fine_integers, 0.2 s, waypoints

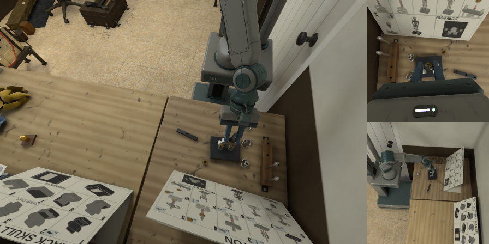R 540 35 966, 48 5 -88, 10 -99 0, 26. Base. Camera 760 -78 1526, -40 -11 -91, -21 98 -2
53980,3460,96570,-30150,-1526,-7774,2597,0,0,0

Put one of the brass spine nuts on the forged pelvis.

53494,3391,97662,-30165,-1526,-7746,2606,-7,-2,2
